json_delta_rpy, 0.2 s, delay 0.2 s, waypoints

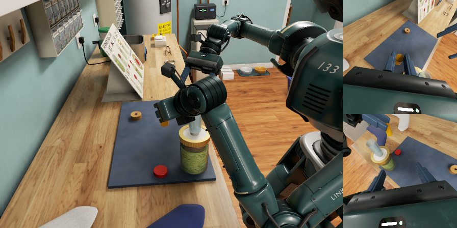R 417 -131 211, 47 60 -64, 78 -62 -1, 80. L 511 27 220, 40 -69 -60, -86 -50 0, 22. Base. Camera 510 609 578, -3 -85 -53, -100 5 -2

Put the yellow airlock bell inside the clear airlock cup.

{"right": {"position": {"x": -0.2, "y": 0.8, "z": -0.2}, "rotation": {"roll": 0.3, "pitch": -0.4, "yaw": -0.1}}, "left": {"position": {"x": -47.6, "y": -5.0, "z": 46.2}, "rotation": {"roll": -0.6, "pitch": -0.1, "yaw": -0.6}, "grip": 0.16}, "base": {"forward": 0.5, "left": 0.4, "turn_left": 0.0}}
